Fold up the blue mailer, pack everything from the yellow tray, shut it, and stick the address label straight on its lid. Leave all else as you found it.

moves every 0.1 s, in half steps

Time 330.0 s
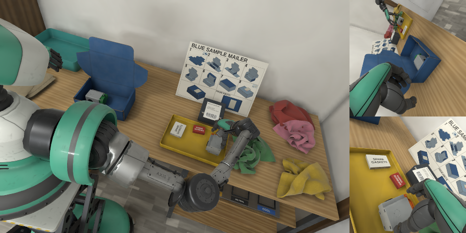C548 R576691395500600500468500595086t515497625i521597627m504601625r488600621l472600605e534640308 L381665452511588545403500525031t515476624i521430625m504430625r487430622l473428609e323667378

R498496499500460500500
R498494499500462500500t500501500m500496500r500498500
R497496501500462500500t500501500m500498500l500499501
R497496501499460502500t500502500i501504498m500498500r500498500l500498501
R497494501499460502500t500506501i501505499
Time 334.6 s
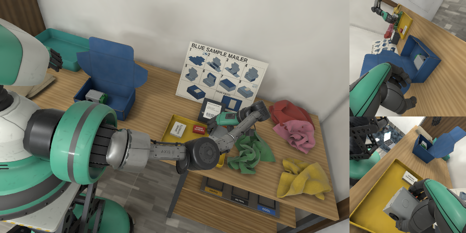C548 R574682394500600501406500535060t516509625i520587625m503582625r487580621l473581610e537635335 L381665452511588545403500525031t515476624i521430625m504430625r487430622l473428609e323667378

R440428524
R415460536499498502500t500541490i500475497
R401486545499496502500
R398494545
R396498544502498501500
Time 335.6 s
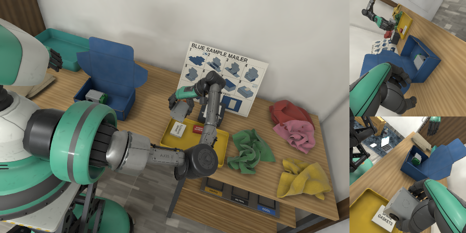C548 R528672415501600500405501531060t515509625i520587625m503582625r487580621l473581610e535640332 L381665452511588545403500524031t515476624i521430625m504430625r487430622l473428609e323667378

R397498547501496503500
R397498547
R399498548502498501500
R398498545503498499500
R398498545502498501500
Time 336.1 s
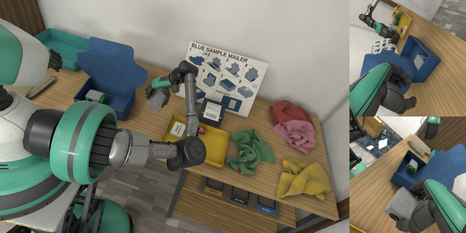C548 R502672428500600499404500529060t515509625i520587625m503582625r487580621l473581610e529648345 L381665452511588545403500524031t515476624i521430625m504430625r487430622l473428609e323667378

R397496543502498501500
R396496542502498501500
R395496539502496501500t500541490m501487498
R393498538
R394498536
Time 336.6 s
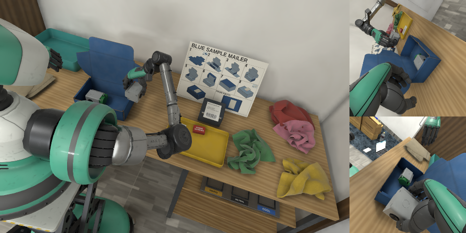C548 R475672438500600500403500526060t515509625i521587625m504582626r487581621l473581610e519652360 L381665452511588545403500524031t515476624i521430625m504430625r487430622l473428609e323667378

R393498533502498501500
R398502529
R418532518502498501500
R444558505
R471550497
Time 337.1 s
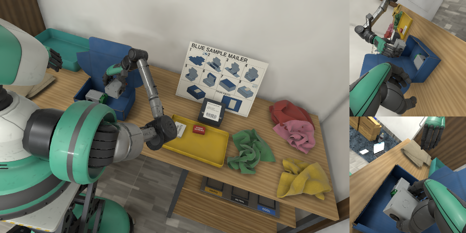C548 R453678444500600500403500525060t514509625i521587625m504583626r487581621l473581610e507656369 L381666452511588545403500524031t515476624i521430625m504430625r487430622l473428609e323667378

hold
hold
hold
hold
R500546500
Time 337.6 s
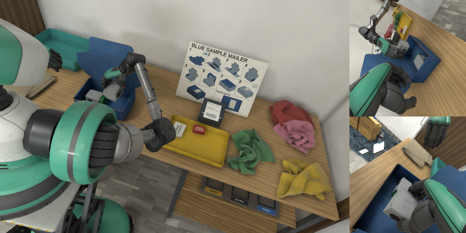C548 R452681444500600500403500525060t514509625i521587625m504583626r487581621l473581610e507657368 L381665452511588545403500525031t515476624i521430625m504430625r487430622l473428609e323667378

R500592500
R499614497e492526477
R498598499
R500568500
R498540499t500531494i500481498m501490498r500495500
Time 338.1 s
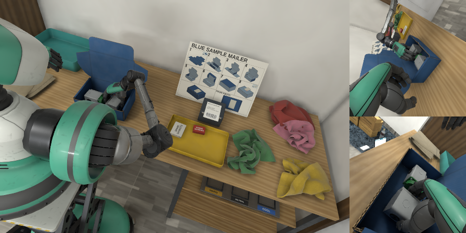C548 R452704444500600500403500525060t514509625i521587625m504582626r487581621l473581610e505662364 L381665452511588545403500525031t515476624i521430625m504430625r487430622l473428609e323667378

R500514500t500511499i500494500m500497499r500498500
Rt500499500i500501500m500501500r500501500l500501500
Ri500502500m500502500r500501500l500502500
Rt500499500i500502500m500502500r500502500l500503500
R501502498t500499500i500502500m500502500r500503500l500503500
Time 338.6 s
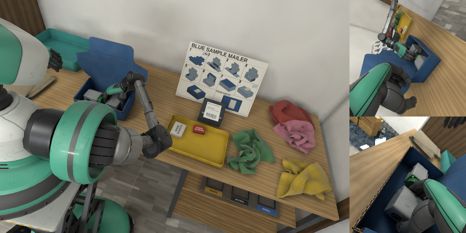C548 R452706444500600500403500525066t514506624i521589625m504585625r487583622l473583610e504663363 L381666452511588545403500525031t515476624i521430625m504430625r487430622l473428609e323667378

R499492497t500496500i500504500m500504500r500506500l500506500
R501454498t500497500m500504500
R500412500t501499500i500501500m500504500
R502386501503498499500t501502500i500498500m500501500l500501500
R505388499503498499500i500497500l500502499
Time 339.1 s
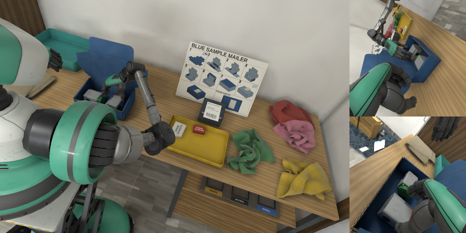C548 R452689444500600502403500524071t515505624i521591625m504589626r487588622l473589609e507660365 L381665452511588545403500525031t515476624i521430625m504430625r487430622l473428609e323667378

R530406492505498499500t500504500m500499499
R557432484508498498500t500506500i500498500m500498499
R586464475508498498500t500503500m500499500r500501500l499503499
R602488471508498498500t500498500i500500501m500501500r500502500l499504499
R610502469508498498500t500495500i500501500m500502500l499505499
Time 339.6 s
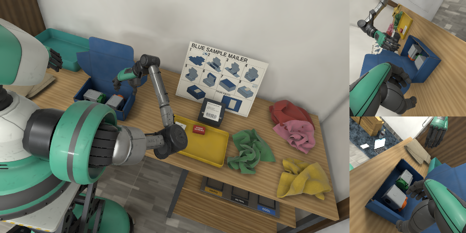C548 R470676439501600509403499523066t515508624i521590626m504588625r487590622l473589609e517654359 L381665452512588545403500525031t515476624i521430625m504430625r487430622l473428609e323667378

R610504469508498498500i501500500l499503499
R609506470508498498500t500496500i500501499m500502500r500502500l499503499
R609508470508498498500t500497500i500502500m500502501
R609512470506498497500m500502500r500502500l500503499
R609516470506498497500t500498500i500502500m500502500l500502499
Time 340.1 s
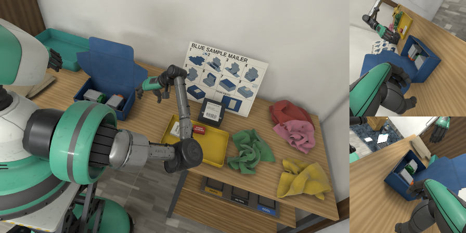C548 R498678432503599517402499521074t515503624i521592625m504591625r487592622l472593608e528650343 L381665452512588545403500525031t515476624i521430625m504430625r487430622l473428609e323667378

R608518472508498498500t500498500r500502500
R609520470508498498500t500498500i500502500m500502500l500502499
R609520470508498498500e521474459
R609520470508498498500t500498500i500502500m500502500r500502500l499504498e519474467
R608518472508498498500
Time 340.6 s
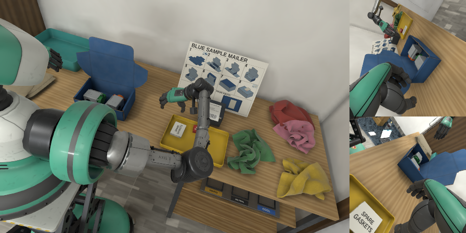C548 R526683424504597525402499519080t515500624i521594625m504594625r487595622l473592608e534644331 L381665452512588545403500525031t515476624i521430625m504430625r487430622l473428609e323667378

R607520469508498498500t500498500i500502500m500502500r500502500l499504498
R607520469508498498500i500501500
R608520472508498498500t500498500i500502500m501502500r500502500l499505498
R608520472506498497500t500499500i500501500
R600518474506498497500m500501500
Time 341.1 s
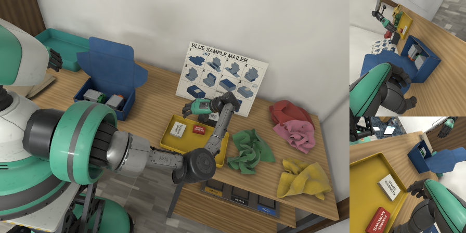C548 R554688417504595532401499517084t515497624i521597625m504596625r487597622l472596607e535642329 L381665452512588546403500525031t515476624i521430625m504430625r487430622l473428609e323667378

R565512484
R525504493
R503500499499500497500
hold
hold
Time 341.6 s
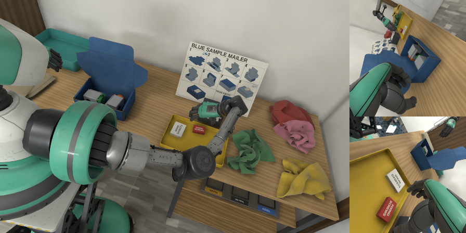C548 R559689416505594534401500516084t515497624i521597625m504597625r487597622l472597606e535642331 L381665452511588545403500525031t515476624i521430625m504430625r487430622l473428609e323667378

R499532502500502500500
R498564503
R496582502500502500500
R498574503501502498500
R497556501
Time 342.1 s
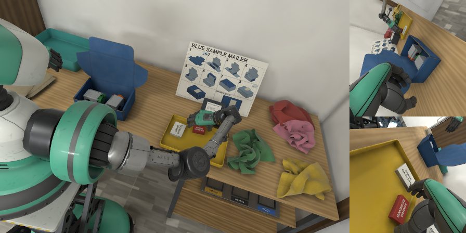C548 R559704416506594534402500518084t515497624i521597625m504597625r487597622l472597606e532647334 L381665452511588545403500525031t515476624i521430625m504430625r487430622l473428609e323667378

R500534500
R500514500
hold
hold
Rt500503500i500497500m500497500r501497500l500497501
Rt500505500i500495500m500495500r501495500l500495502
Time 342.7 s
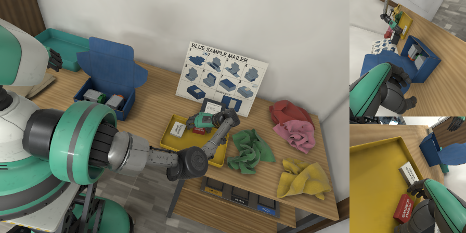C548 R559707416506594534402500518083t515498624i521596625m504596625r487596622l472595607e531649335 L381665452511588546403500525031t515476624i521430625m504430625r487430622l473428609e323667378

R500504500t500505500i500494500m500495500r500495500l500495502
Rt500505500i500493500m500495500r500495500l500494501
Rt500505500i501493501m500495500r500495500
Rt500505500i501492501m500495500r500495500l500496500
R501502498t500505500m500495500r500495500l499496500
